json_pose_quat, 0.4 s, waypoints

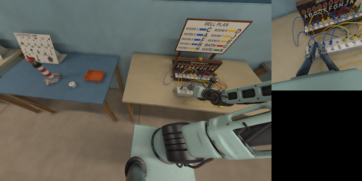R 436 -225 119, 72 1 -69, 1 -100 -1, 13. Base. Camera -10 143 686, 54 7 -84, 13 -99 0
{"arm": {"position": [0.436, -0.225, 0.119], "rotation": [0.005, -0.920, -0.002, -0.391], "gripper": 0.013}, "base": [0.000, 0.000, 0.000]}

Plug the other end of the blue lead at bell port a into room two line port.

{"arm": {"position": [0.460, -0.224, 0.097], "rotation": [0.003, -0.922, -0.001, -0.387], "gripper": 0.000}}
